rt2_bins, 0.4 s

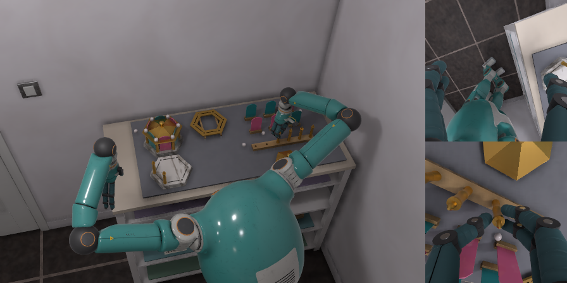R 354 -475 92, 0 4 -100, -16 99 4, 11, tips 0 -14 146, 12 15 147, -12 13 147. L 355 340 287, 0 1 -100, 73 -69 -1, 126, tips 0 75 145, 12 -74 147, -12 -74 147. Base. Camera -631 598 1682, 53 -37 -76, -56 -83 1

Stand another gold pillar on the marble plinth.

0 128 128 125 128 128 128 255 128 135 125 128 122 126 128 122 126 128 128 128 128 128 128 0 128 128 128 128 128 128 128 128 128 128 128 128
